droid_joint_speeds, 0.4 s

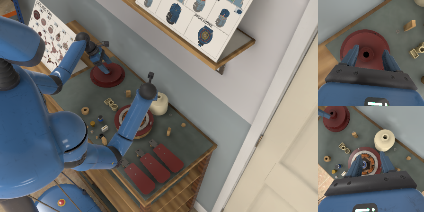R joints -15 25 105 19 -101 154, 598 -1 1012, 36 43 -83, 76 -64 0, 52. L joints 28 32 71 31 -92 111, 643 385 891, 38 -38 -84, -71 -71 0, 70. Torso joints 666. Base. Camera -131 -797 2284, 45 44 -78, 75 -66 6

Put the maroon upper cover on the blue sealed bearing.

[0.22, 0.25, -0.87, 0.09, 0.52, -0.39, 0.45, 0.04, -0.01, -0.10, 0.03, 0.16, 0.06, 0.26, 0.000, 0.000, 0.000, 0.000]
